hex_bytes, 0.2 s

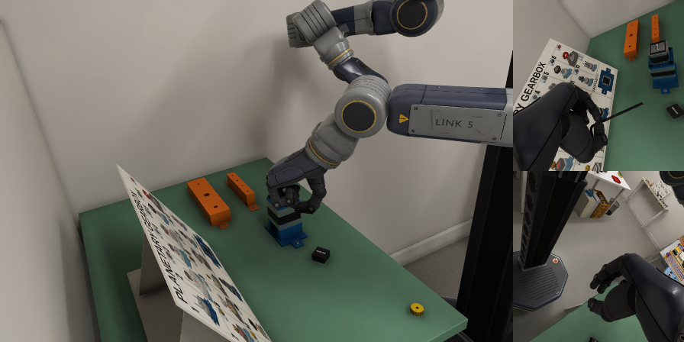R 212 344 838, 0 100 0, 87 0 -49, 14, tips 15 32 124, 23 61 126, 6 61 125, -10 40 66, -22 39 60. L 34 399 586, 0 100 0, 87 0 -49, 0, tips 18 -37 106, 19 -52 108, 7 -44 67, -10 -41 59, -22 -41 54. Base. Camera 607, -4 47 88, 100 9 0

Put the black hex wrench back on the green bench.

7EA8228057FD8027E3DAF800800800800800800800800800800800800800800800800800800800800800FFF80080080080080080080080080080080080080080080080D8007EF
